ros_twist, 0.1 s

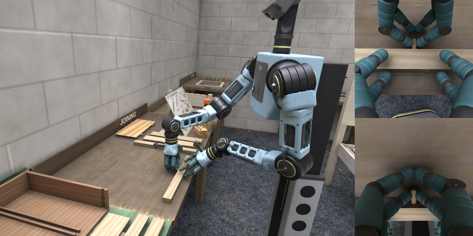R 452 -47 796, -7 1 -100, -16 -99 0, 0, tips 19 -7 130, 19 7 130, -19 10 128, -19 -10 128. L 381 -34 812, 75 -13 -64, -17 -99 0, 69, tips 19 43 131, 19 -43 131, -19 -43 131, -19 43 131. Base. Camera 334 948 1376, 10 -95 -31, -99 -12 4

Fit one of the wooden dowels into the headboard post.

right_twist: {linear: {x: 0.000, y: 0.000, z: 0.000}, angular: {x: 0.00, y: 0.00, z: 0.00}}
right_gripper: {position: 0.004}
right_thumb: {thumb_x: 0.000, thumb_y: -0.021, thumb_z: 0.001}
right_index: {index_x: 0.000, index_y: 0.017, index_z: 0.001}
right_middle: {middle_x: 0.000, middle_y: 0.018, middle_z: 0.001}
right_ring: {ring_x: 0.000, ring_y: -0.019, ring_z: 0.002}
left_twist: {linear: {x: 0.000, y: 0.000, z: 0.000}, angular: {x: 0.00, y: 0.00, z: 0.00}}
left_gripper: {position: 0.070}
left_thumb: {thumb_x: 0.000, thumb_y: 0.000, thumb_z: 0.000}
left_index: {index_x: 0.000, index_y: 0.000, index_z: 0.000}
left_middle: {middle_x: 0.000, middle_y: 0.000, middle_z: 0.000}
left_ring: {ring_x: 0.000, ring_y: 0.000, ring_z: 0.000}
cmd_vel: {linear: {x: 0.000, y: 0.000}, angular: {z: 0.00}}
